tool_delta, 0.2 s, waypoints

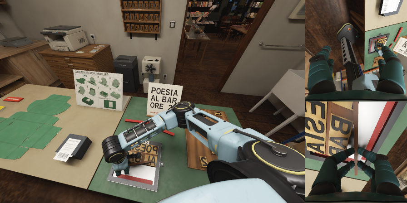R -142 592 142, -1 100 0, 15 0 -99, 3, tips 18 -10 130, 19 9 130, -19 9 130, -19 -10 130. L -472 305 -89, 36 92 16, 28 -27 92, 112, tips 19 66 131, 19 -66 131, -19 -66 131, -19 66 131. Base. Camera 654, 0 70 72, 100 0 0

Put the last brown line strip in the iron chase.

R514505505500501515497t500508497i500488494m500488495r500512495 L500500500 B500500500
